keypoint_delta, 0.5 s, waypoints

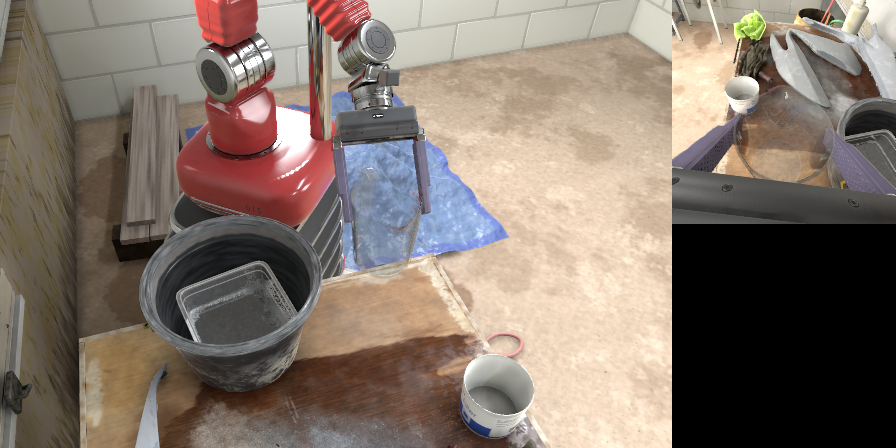R 88 647 708, 12 65 -75, -99 0 -16, 118. Camera 917, 0 69 72, 100 -1 0

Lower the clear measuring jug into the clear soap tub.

R426427465443500460450499537
